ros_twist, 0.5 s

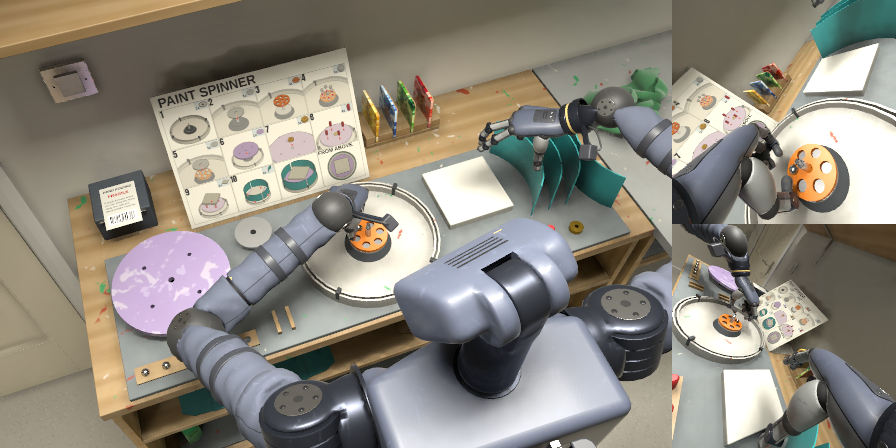R 541 -322 178, 15 20 -97, 57 78 25, 96, tips 15 -12 123, 24 105 124, 6 106 125, -10 40 66, -21 39 60. L 551 0 75, 6 -4 -100, -84 54 -7, 17, tips 17 -25 106, 17 -70 107, 6 -43 73, -10 -40 64, -21 -39 59. Base. Camera -208 246 1199, 56 -15 -82, -30 -95 -3

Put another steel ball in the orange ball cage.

right_twist: {linear: {x: 0.000, y: 0.000, z: 0.000}, angular: {x: 0.00, y: 0.00, z: 0.00}}
right_gripper: {position: 0.096}
right_thumb: {thumb_x: 0.000, thumb_y: 0.000, thumb_z: 0.000}
right_index: {index_x: 0.000, index_y: 0.000, index_z: 0.000}
right_middle: {middle_x: 0.000, middle_y: 0.000, middle_z: 0.000}
right_ring: {ring_x: 0.000, ring_y: 0.000, ring_z: 0.000}
right_little: {little_x: 0.000, little_y: 0.000, little_z: 0.000}
left_twist: {linear: {x: -0.075, y: 0.154, z: 0.039}, angular: {x: 0.02, y: 0.04, z: 0.29}}
left_gripper: {position: 0.017}
left_thumb: {thumb_x: 0.000, thumb_y: 0.000, thumb_z: 0.000}
left_index: {index_x: 0.000, index_y: 0.000, index_z: 0.000}
left_middle: {middle_x: 0.000, middle_y: 0.000, middle_z: 0.000}
left_ring: {ring_x: 0.000, ring_y: 0.000, ring_z: 0.000}
left_little: {little_x: 0.000, little_y: 0.000, little_z: 0.000}
cmd_vel: {linear: {x: 0.000, y: 0.000}, angular: {z: 0.000}}
